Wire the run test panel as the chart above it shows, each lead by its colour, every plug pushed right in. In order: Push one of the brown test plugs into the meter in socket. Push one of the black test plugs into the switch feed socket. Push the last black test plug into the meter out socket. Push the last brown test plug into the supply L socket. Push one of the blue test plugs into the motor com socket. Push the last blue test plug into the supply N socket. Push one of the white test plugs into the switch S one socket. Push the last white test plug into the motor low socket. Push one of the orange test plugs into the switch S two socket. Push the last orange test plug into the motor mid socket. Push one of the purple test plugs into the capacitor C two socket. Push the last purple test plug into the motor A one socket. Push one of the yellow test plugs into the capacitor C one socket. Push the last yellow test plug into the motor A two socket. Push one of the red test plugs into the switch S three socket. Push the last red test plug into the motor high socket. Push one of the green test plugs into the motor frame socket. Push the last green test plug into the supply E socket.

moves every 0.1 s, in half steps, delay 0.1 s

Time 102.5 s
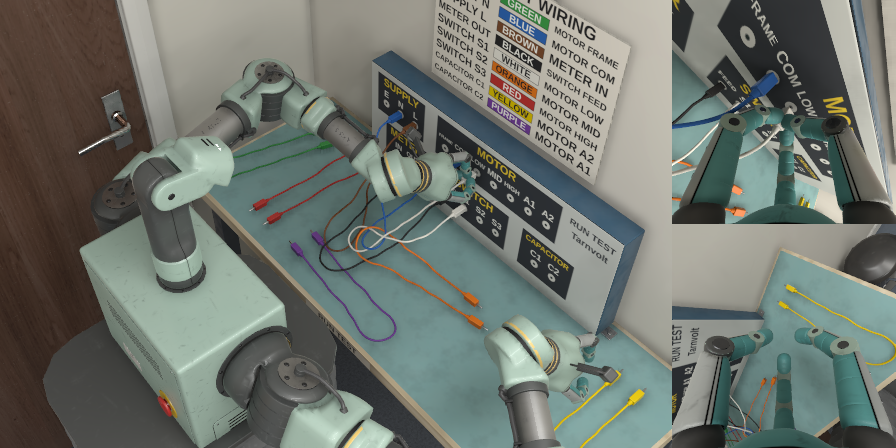C548 R588798441554577535436564458030t500477646i520511647m480511647e553761350 L555800550565555552543417534002t500504640i511497643m489497643e462752561

L516498518
L516500518i468515473m533515472
hold
Lm532515473
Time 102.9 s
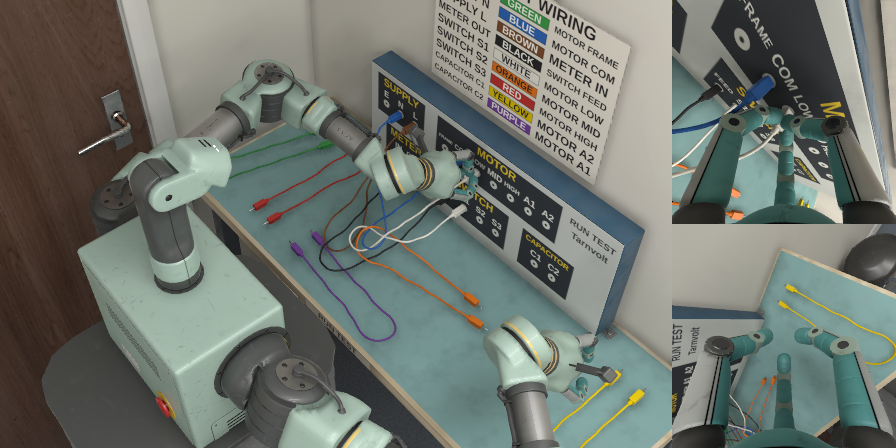C548 R588798440554576535436564458030t500477646i520511647m480511647e553761351 L557800552565556551543417535002t500504639i511497643m489497643e462752561

hold
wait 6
L503500505t500491494i480509487m520509487
L496502499504500495500t500499499i498501499m502501499
L483508492518500481500t500501500i500500501m499500500
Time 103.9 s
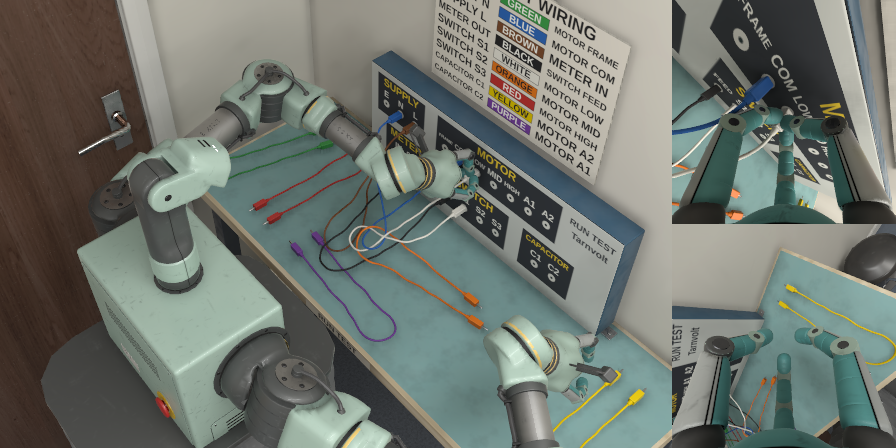C548 R588798441554576535436564458030t500477646i520511647m480511647e553761351 L557800552565555551543417535002t500504639i512497643m489497643e462753561

L472514483533500462500i499500500m500501500
L465518477541500448500m501500500
L463518473542500444500t500507505i496498500m504497500
L470512476531500458500t500494498i482506490m519505490
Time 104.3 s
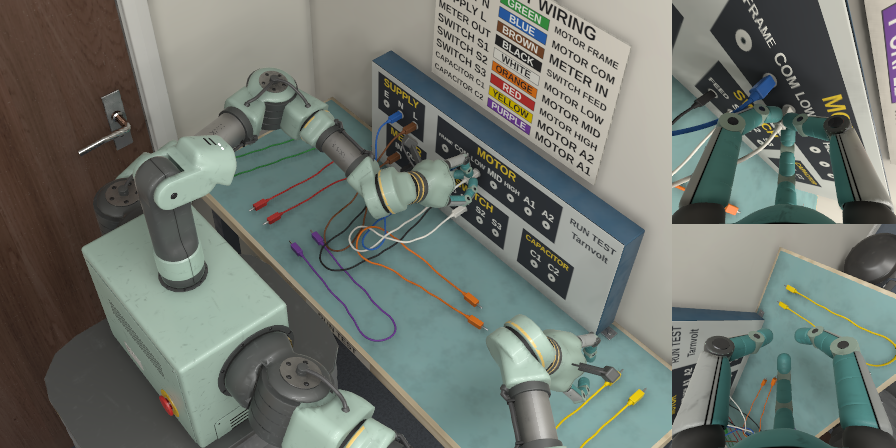C548 R589799441554577535436564458030t500477646i520511647m480511647e553761350 L555801550573534559527406520008t500508642i513497644m486498644e461764561

L480506484518500474500t500481488i470514477m531513476
L491500493i475513480m526513480
Lt500485491i479510485m520510485
L496496499t500488494i484508490m515507491
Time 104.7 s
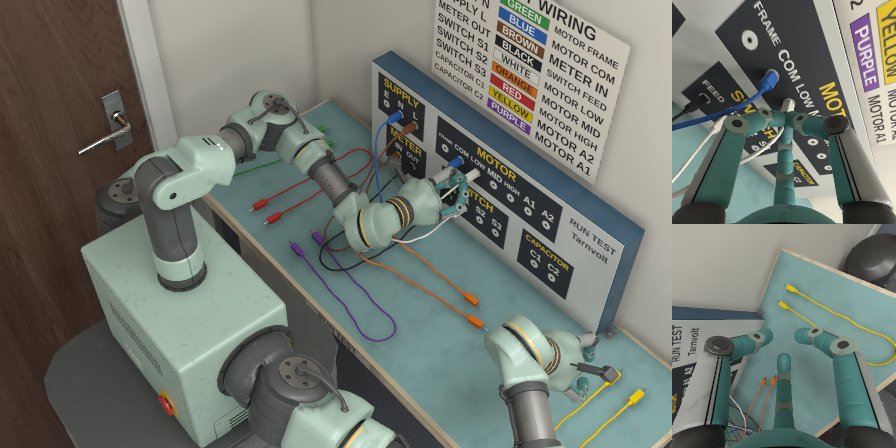C548 R588799441554577535436564458030t500477646i520511647m480511647e552761350 L552802548577516562513401510000t500508643i507498642m494499641e461771560

L499494502t500492496i488505493m510504494
L503494505t500496499i493502497m506502498
L510496510t500499500i497500499m501499500
L513496513t500500501i498499500m500498501
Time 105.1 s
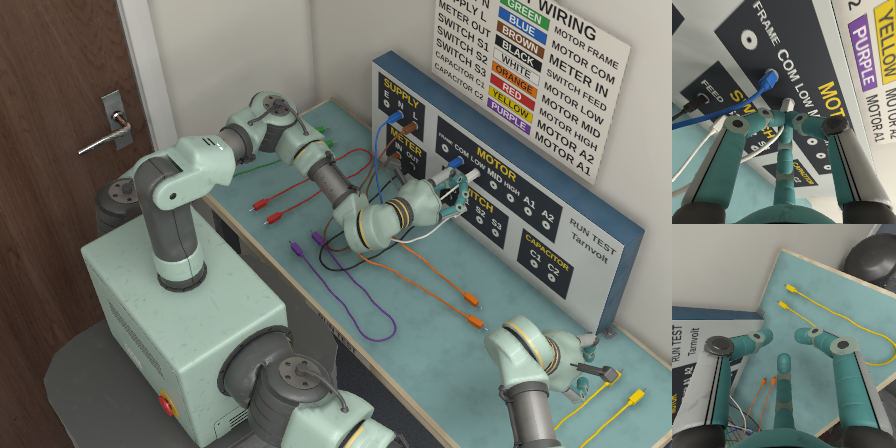C548 R588798441554576535436564458030t500477646i520511647m480511647e552761350 L552802548577516561512401510000t500509644i507497643m494498642e461770560

L513496516500500500500m501499501
hold
Lt500499499i495501498m504501499
Lt500498499i494502498m506502498
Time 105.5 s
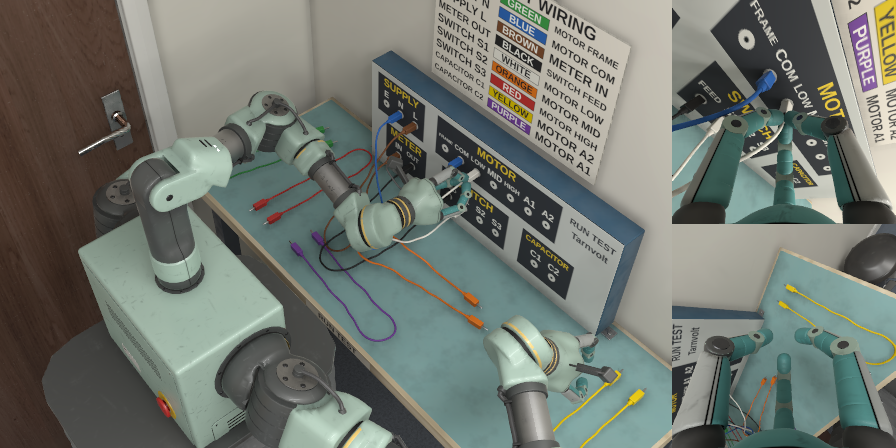C548 R588798440554576535436564458030t500477646i520511647m480511647e553761351 L553802548578516561513401510002t500508644i509496644m491496644e461770560

L508498512t500497499i493503497m507503497
Lt500496499i492504497m508503497
Lt500495498i491504496m509504496
L507498511
L501498506t500500499i495502498m504501498
L493498499t500509501i504496501m495496501
L490498497t500514503i510493503m489492503
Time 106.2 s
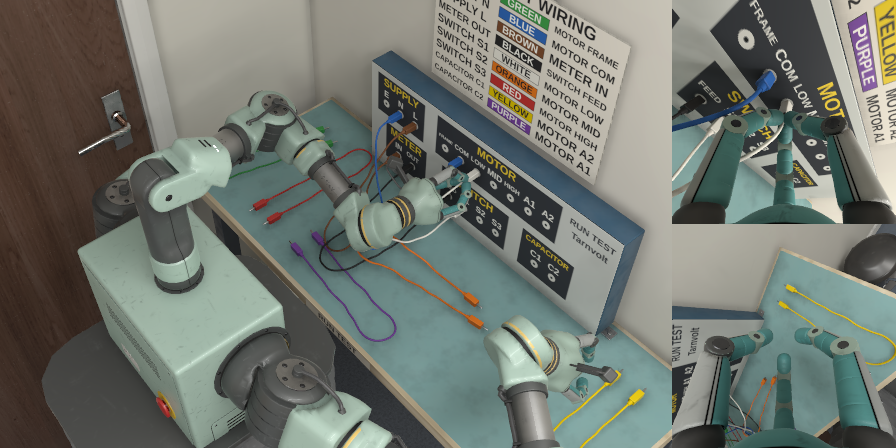C548 R588799441554577535436564458030t500477646i520511647m480511647e553761351 L553802548577516561513401510003t500510644i509496644m491496644e461770560

L483496492t500514503i512492503m488491503e499498502
L463484473500502500500m491494502
L439470454499506502500i504498501m496498501
L421454435495526506500t500501500m499500500
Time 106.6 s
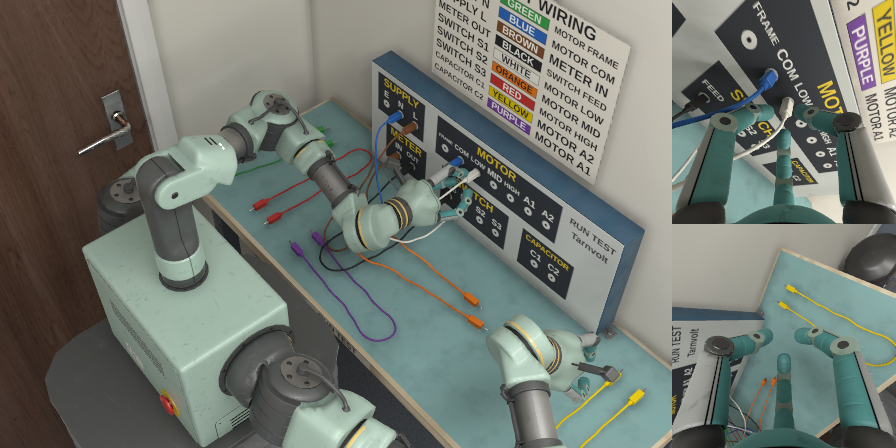C548 R588799441554577535436564458030t500477646i520511647m480511647e553761350 L549801546578516560513401510030t500523647i520488647m480488647e460770561

L413446426492548514500
L417446421489564520500t500499500
L428456420489574524500e411376552
L451482420492578527500e418386539
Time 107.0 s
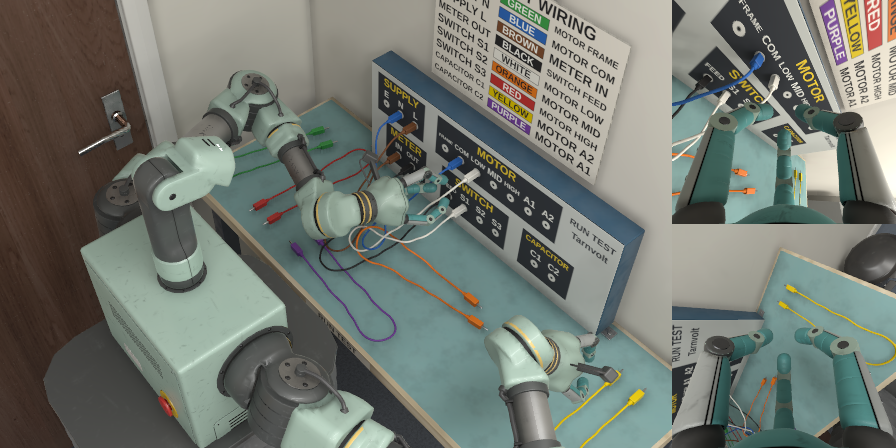C548 R588798441554576535436564458030t500477646i520511647m480511647e553761350 L537794533590526536524403509030t500523647i520489647m480489647e448758569

L476510425493580528500e435404525
L500538439496578528500e452432516
L518556458499576527500e471450508
L527568478503576525500e494466498
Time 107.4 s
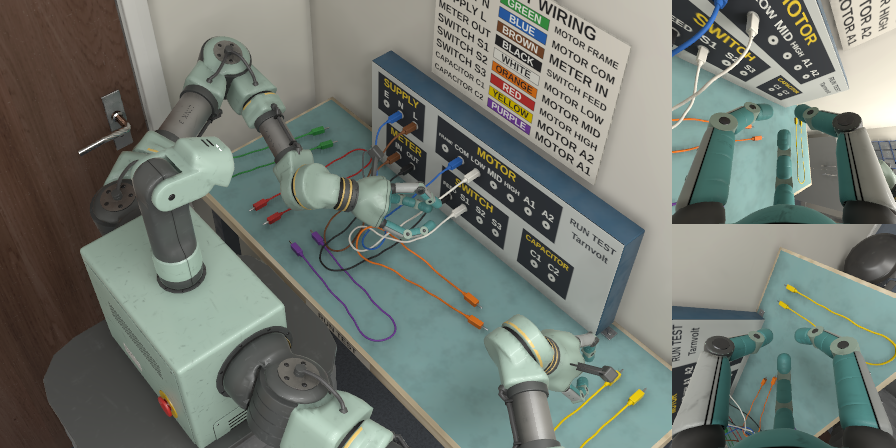C548 R588798441554576535436564458030t500477646i520511647m480511647e552761350 L536798522592540497540408499030t500523647i520489647m480489647e440746572

L531576489506576525500
L535582497509578525500
L537588501510578526500
L539600505513578526500
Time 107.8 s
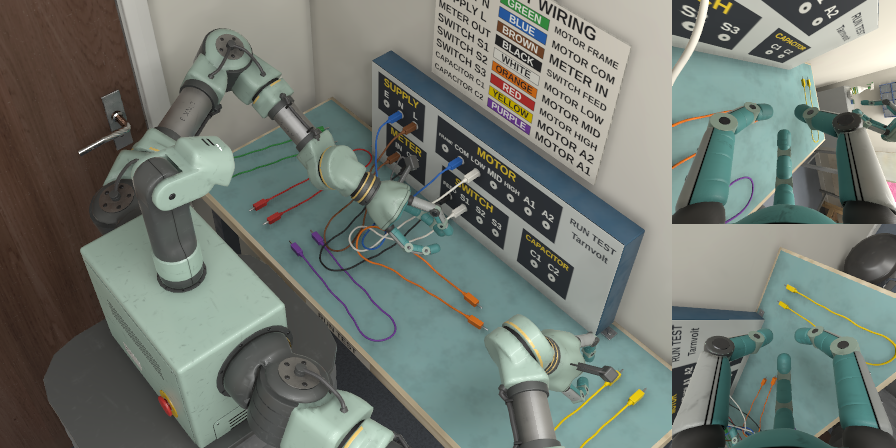C548 R588798441554577535436564458030t500477646i520511647m480511647e553761350 L542811519577552463547415477030t500523647i520489647m480489647e444743570

L541610507514576524500
L538612507514562518500
L532604508510544513500
L521578506505524507500
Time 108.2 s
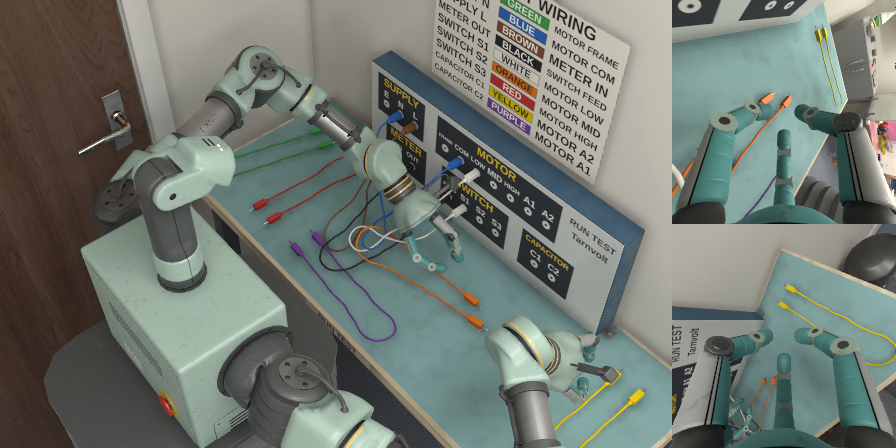C548 R588799441554577535436564458030t500477646i520511647m480511647e552761350 L548829520554563444543422454030t500523647i520489647m480489647e458751564

L510548503
hold
hold
L497500500500500500500
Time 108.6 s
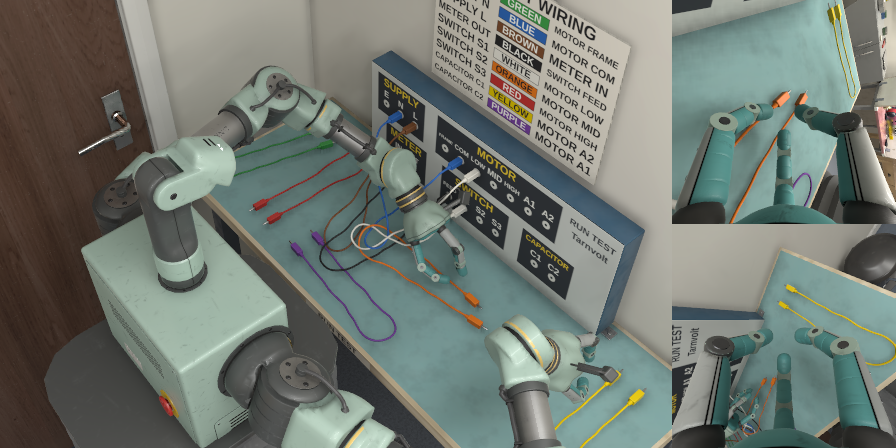C548 R588798441554577535436564458030t500477646i520511647m480511647e552761350 L549835520550564442542423452030t500523647i520489647m480489647e462757562

hold
hold
hold
L511504486500504500500
L525512471500508500500
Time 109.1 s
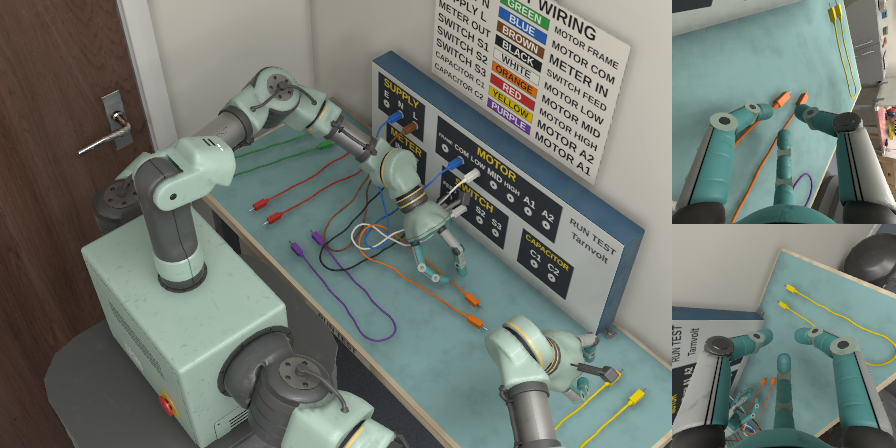C548 R588799441554577535436564458030t500477646i520511647m480511647e552761350 L550835520550564442542423451030t500523647i520489647m480489647e462757561

L535522459501512498500
L536532457501512498500
L529536467501510498500
L517538478
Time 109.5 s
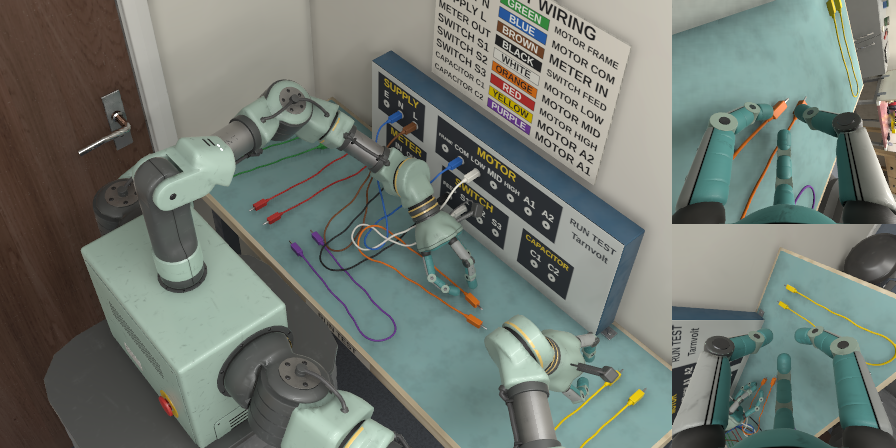C548 R588799441554577535436564458030t500477646i520511647m480511647e552761350 L555840514546564439539423449030t500523647i520489647m480489647e469763555

L509528489
L501516496t500495500i496502500m504502500
L498506499i495502500m505502500
Lt500495500i495502500m505501500
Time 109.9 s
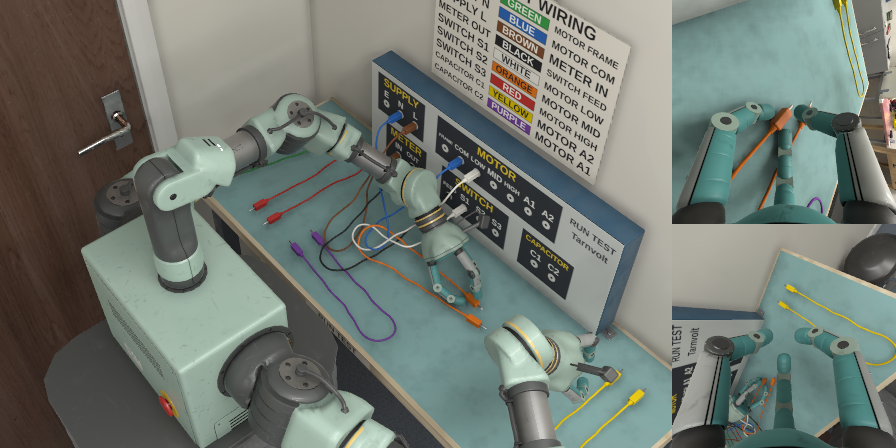C548 R588798441554577535436564458030t500477646i520511647m480511647e553761350 L557844513546564439538423448023t500519647i518491647m482492646e471766553

L497504498t500495500i495501500m505501500
Lt500495500i495501500m505501500
Lt500497499i496501499m504501499
Lt500489494i486507492m514506492
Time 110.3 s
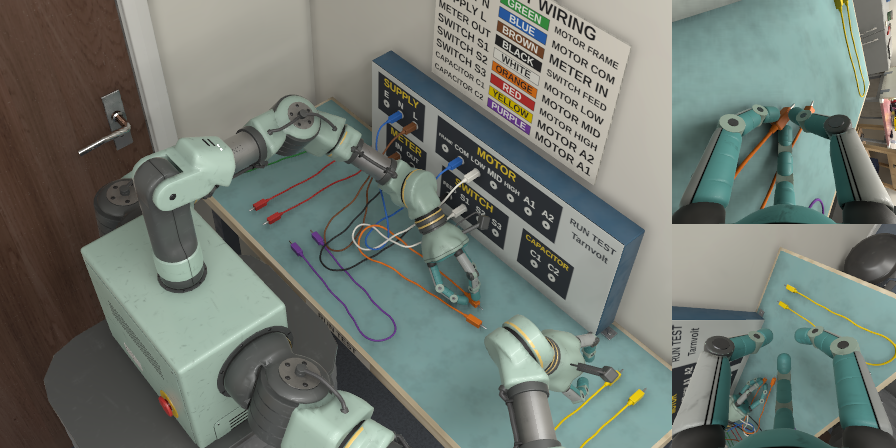C548 R588799441554577535436564458030t500477646i520511647m480511647e553761350 L557844513546564439538423448012t500514647i513494646m487494646e471767553

Lt500481489i476512483m524512483
Lt500474482i466517470m534517471
Li465516469m534516470
Lt500480485i466516470
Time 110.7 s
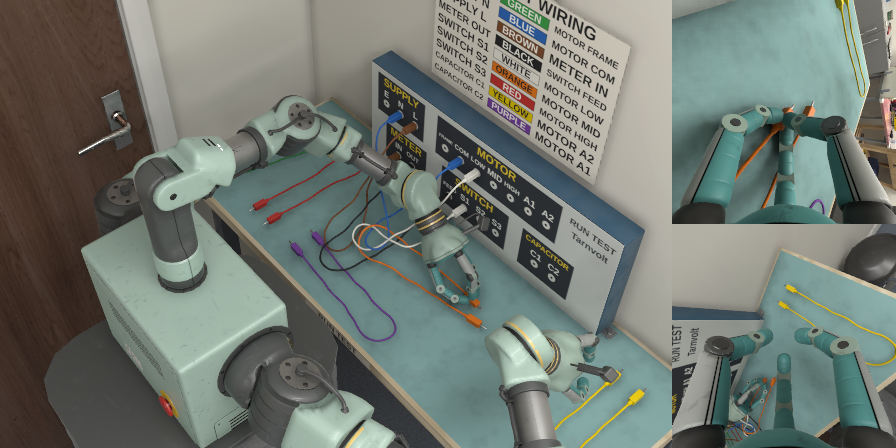C548 R588799441554577535436564458030t500477646i520511647m480511647e553761350 L557844512546564439538423448003t500506642i511497644m489497644e471767553

Lt500481486
Lt500482487m534515470
Li466515470
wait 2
L491476498e504478501
L485452493500498500500
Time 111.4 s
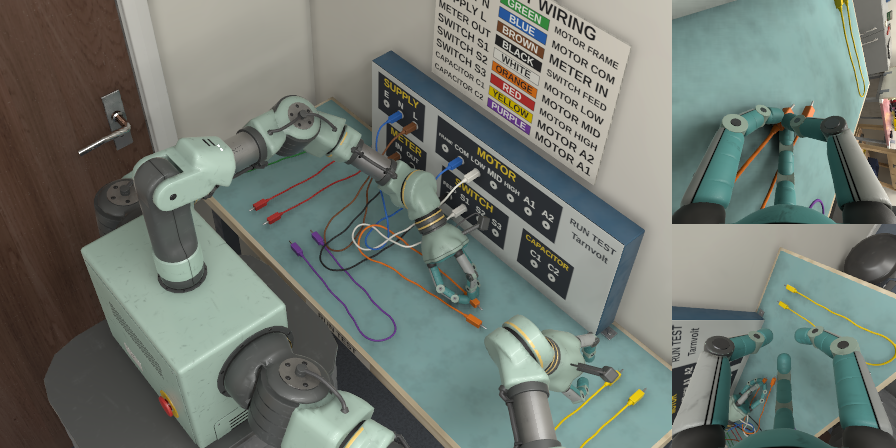C548 R588798441554577535436564458030t500477646i520511647m480511647e553761350 L557844512546564439538423448003t500505641i511497644m489497644e471767553

L473422486500484500500
L458404479498468499500t500483488i465514470m535514470
L446398478498448499500
L438398479497436498500
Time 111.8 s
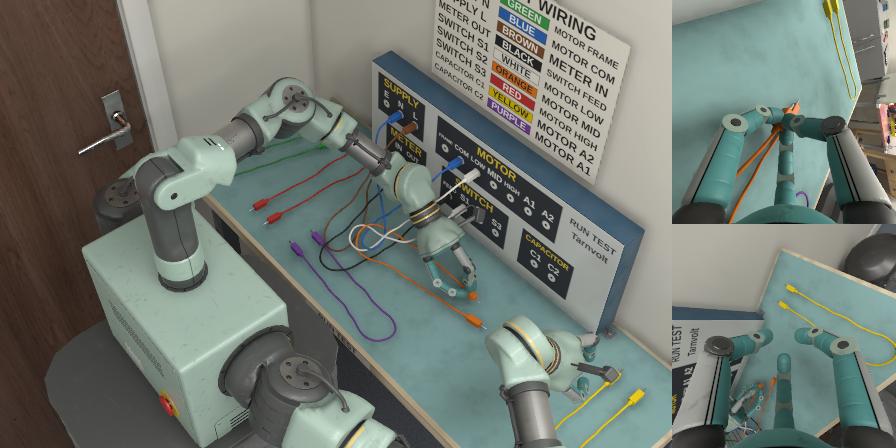C548 R588799441554577535436564458030t500477646i520511647m480511647e552761350 L553834510552564443543423452002t500505641i511497644m489497644e465752559

L436406485497428498500
L435414492497424498500
L437424506498422496500e469432506
L437434522499422494500t500484489i465514469m536513469e475456506
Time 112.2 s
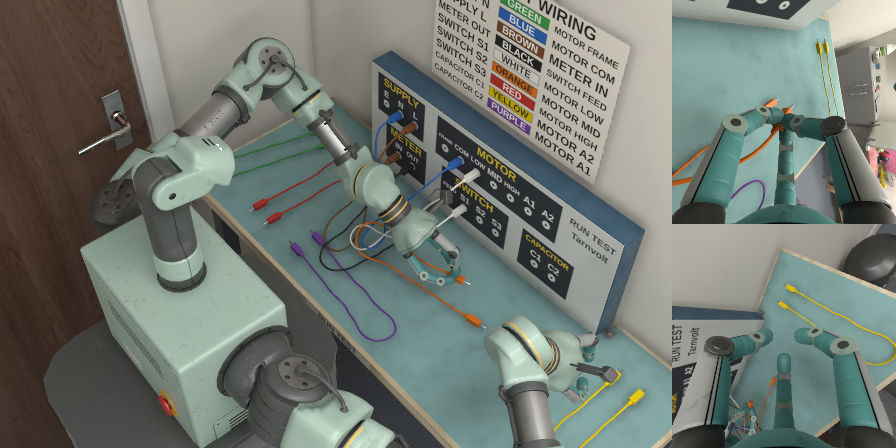C548 R588798441554577535436564458030t500477646i520511647m480511647e552761350 L544819508570562466556422473002t500505641i511497644m489497644e459735561

L446456542501422496500e479500514
L460478557501424496500e491524511
L481504569501422496500e514550501
L501526572502422497500
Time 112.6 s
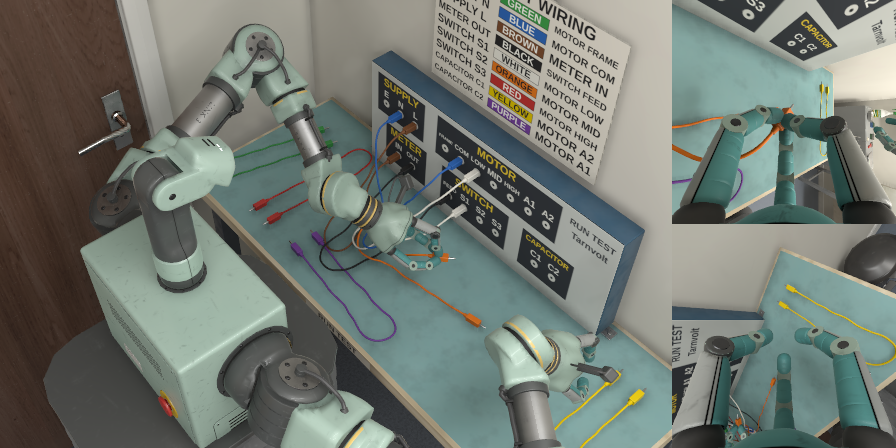C548 R588798441554576535436564458030t500477646i520511647m480511647e553761350 L537813516579561498561421499002t500505641i511497644m489497644e456737563

L521540570502422497500i464514468
L537550570504422495500
L553558572504426495500
L564566577504432495500t500485491m537513468
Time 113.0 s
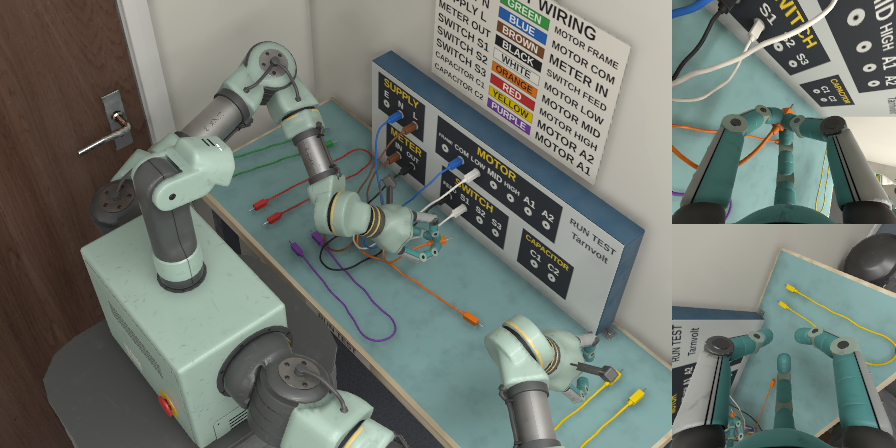C548 R588799441554577535436564458030t500477646i520511647m480511647e553761350 L540819528574559531555420523002t500505641i511497644m489497644e466747558

L568560572502450497500
L564550564
L548530546i463513467m537514467
L527514527
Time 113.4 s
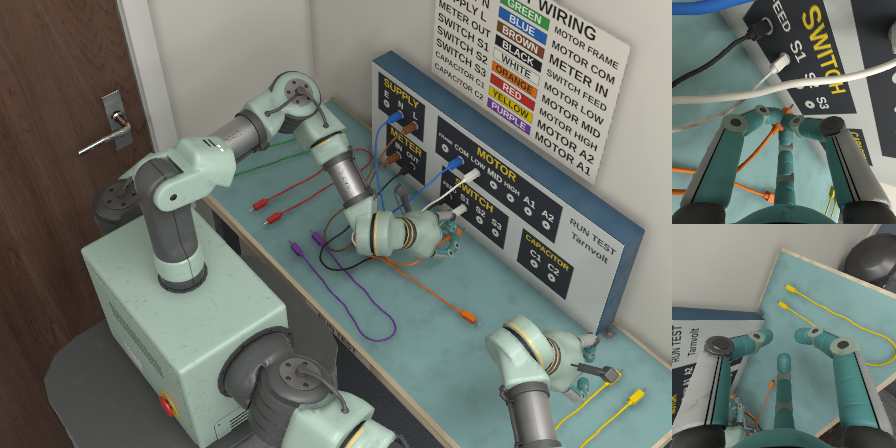C548 R588799441554577535436564458030t500477646i520511647m480511647e553761350 L551829539564558550546419535002t500504642i511497644m489496644e473755552

L510504513
hold
hold
Lt500487491i463514466m537514466
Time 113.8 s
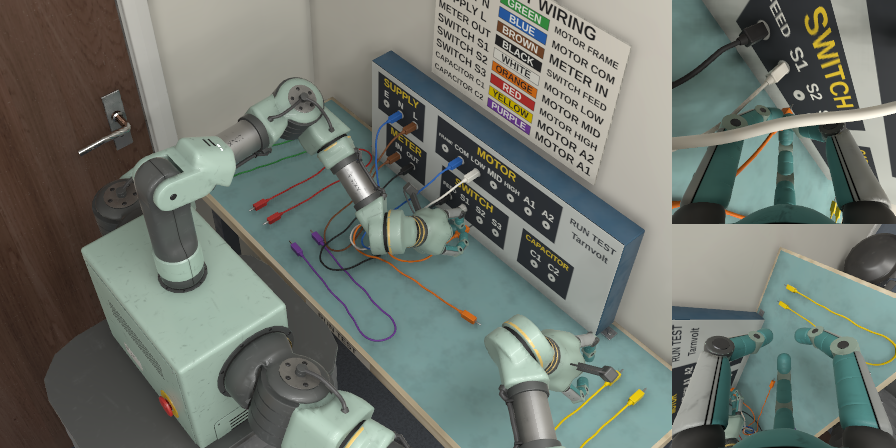C548 R588798441554577535436564458030t500477646i520511647m480511647e553761350 L553830542564558550546418536002t500504642i511497644m489496644e473756552

hold
hold
L505498507501498498500
L513498513502498497500
L517498514
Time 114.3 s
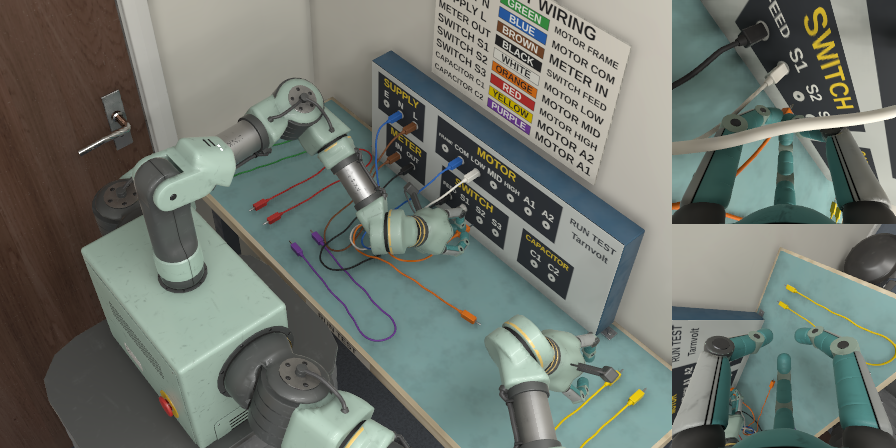C548 R588798441554577535436564458030t500477646i520511647m480511647e553761350 L554830543564557551545418535002t500504642i511497644m489496644e473757552

L516498512t500488492i462513465m538514465
L513496510
L510496510
L508496509
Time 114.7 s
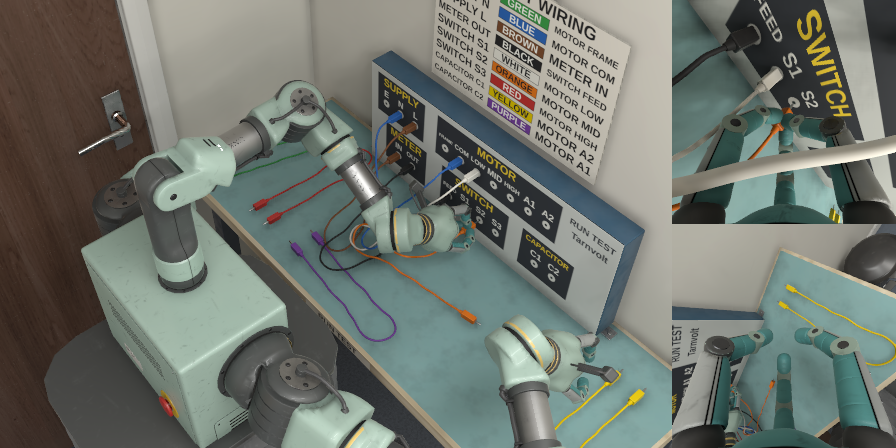C548 R588799441554577535436564458030t500477646i520511647m480511647e553761350 L557830545564557552544418535002t500504642i511497644m489496644e474757551

L507496508
hold
Lt500489493i462513467m538513466
hold
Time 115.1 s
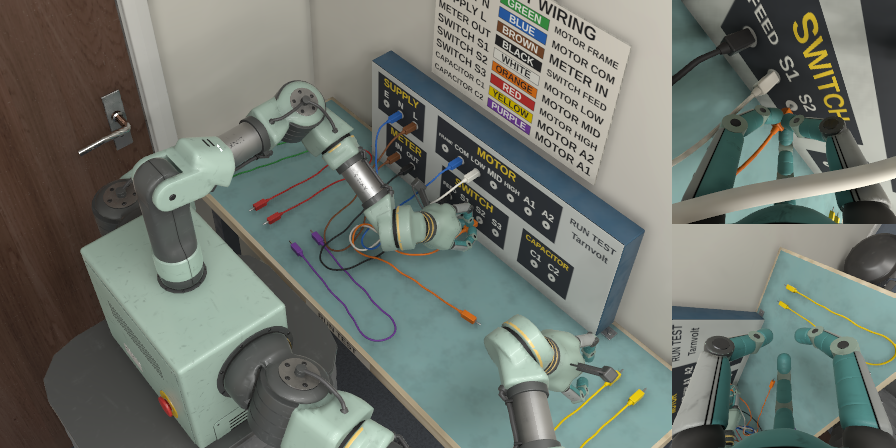C548 R588798441554577535436564458030t500477646i520511647m480511647e553761350 L558830545564557552545418535002t500504642i511496644m489496644e474757551

L500498503
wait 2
L503498505
L508498509t500490494m538513465
L513498513
L516498515
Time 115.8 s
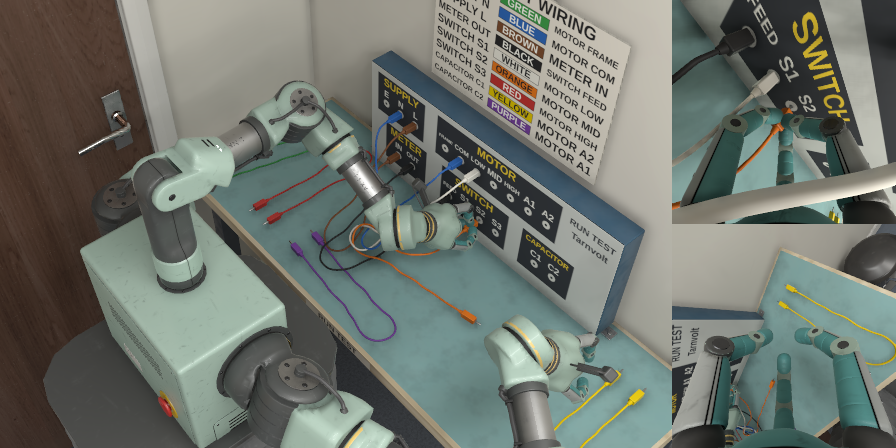C548 R588798441554577535436564458030t500477646i520511647m480511647e553761350 L559830546564557552544418535002t500504642i511496644m489496644e474757551

L516496515
L519496518t500491495i463512467m538512467
Le510498490
hold
